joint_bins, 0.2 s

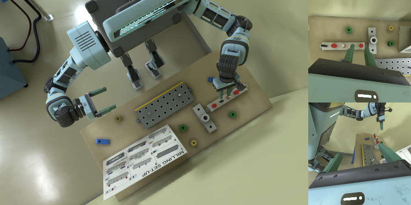R joints 20 55 38 127 -39 84 -70, 311 -296 247, 7 97 -22, 90 3 43, 110. L joints 102 38 -51 107 -118 101 43, 581 193 197, 51 -10 -86, -21 -98 -1, 30. Torso joints 413. Base. Camera 558 -179 1199, -12 6 -99, 52 86 -2

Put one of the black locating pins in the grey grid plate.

128 128 128 128 128 128 128 255 115 131 121 123 119 123 136 70 128 128 128 128
